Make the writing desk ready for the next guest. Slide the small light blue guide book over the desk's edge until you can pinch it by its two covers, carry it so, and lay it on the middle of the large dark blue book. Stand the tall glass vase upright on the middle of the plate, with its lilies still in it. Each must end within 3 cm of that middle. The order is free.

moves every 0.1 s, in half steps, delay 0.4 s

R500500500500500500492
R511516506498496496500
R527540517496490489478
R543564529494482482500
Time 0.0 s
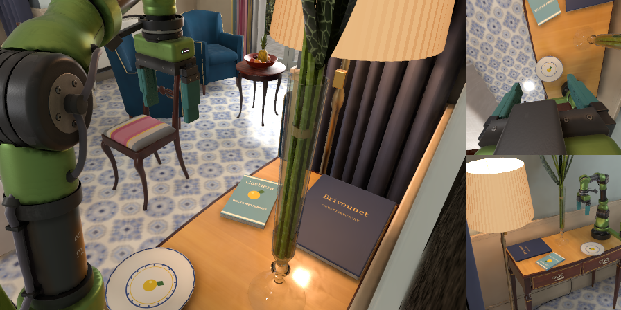C534 R471567382500600500578500438094e458528308

R557582538493476477464
R564592541493474474500
R566594543493474474478
R566594545493474474500
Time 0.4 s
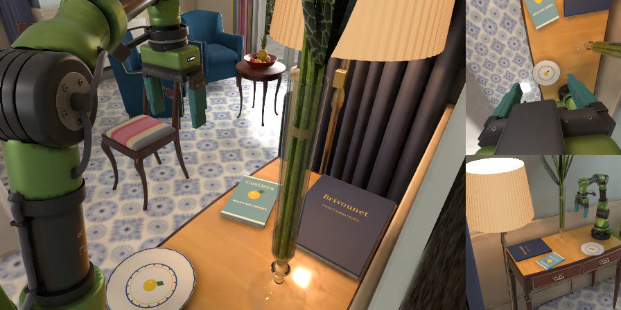C534 R476575386508600497583492444080e458529312

R566594545491472473485
R566594545491472473500
R566592545493474474486
R566592545493474474500
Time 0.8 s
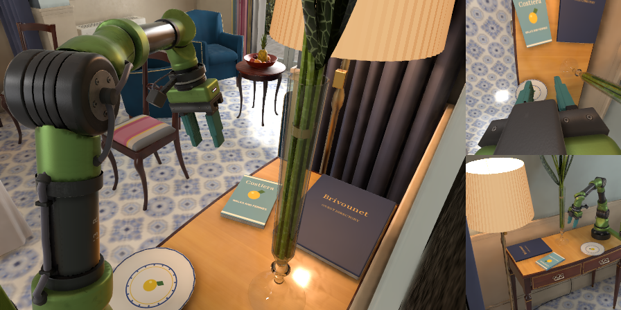C534 R491596396528596495589472463044e460533323

R565592547494472472491
R564594548493472474500
R561594546493476477495
R554596541497482482500
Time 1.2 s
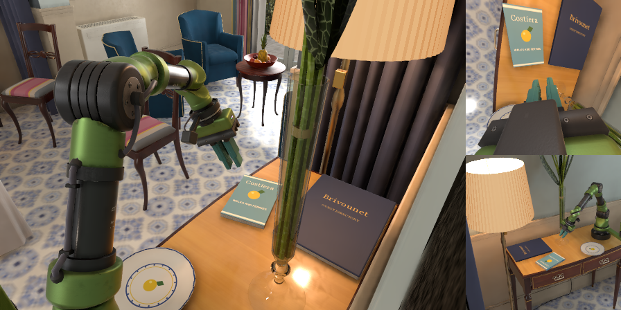C534 R505617406547588496587453484016e463540336

R547598535497488488500
R536582526501492493500
R522560518
R512534510501500498500
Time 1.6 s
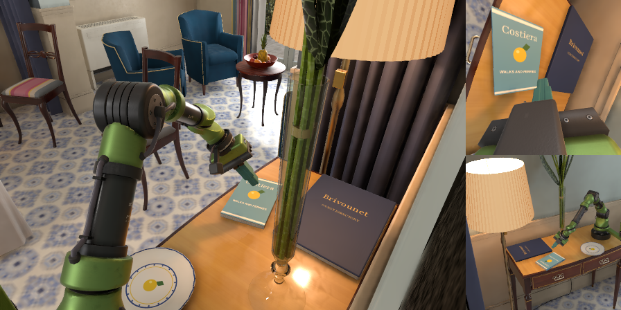C534 R518638415562579501579438501000e465552350

hold
hold
hold
R500500500
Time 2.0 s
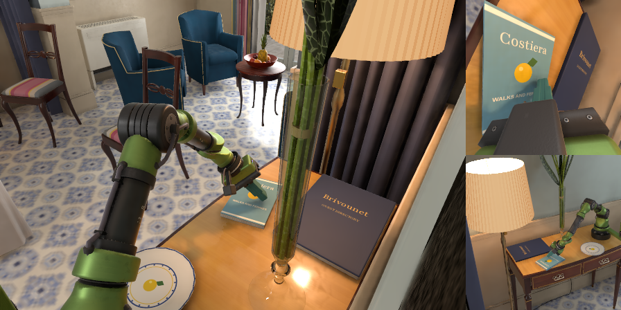C534 R523652420564577503576436504000e468562358

R500502500
R500508500
R500512500
R500512500
R497510503
R488508506
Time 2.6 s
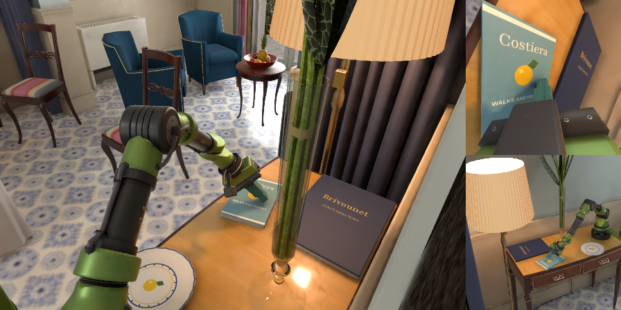C534 R524652420564577503576436504000e468563358

R473508509
R456508513
R445508517
R438508520
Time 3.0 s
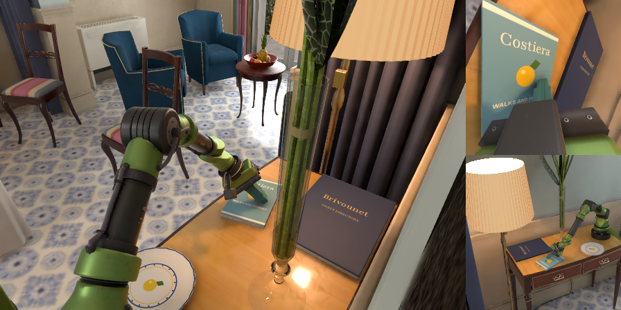C534 R524654420565576503576435503000e467564359

R441508516
R450508514
R463508511
R479508504
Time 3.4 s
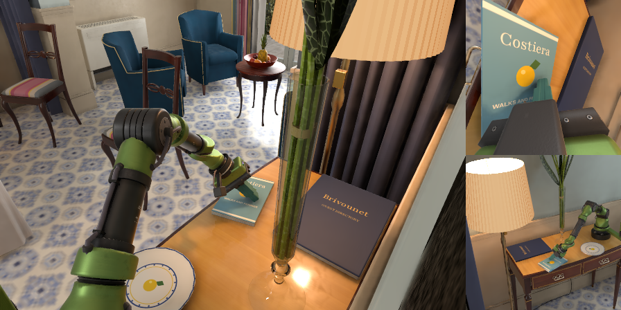C534 R514654423565576503576435504000e462565360

R489508501
hold
hold
R489484501501500493500
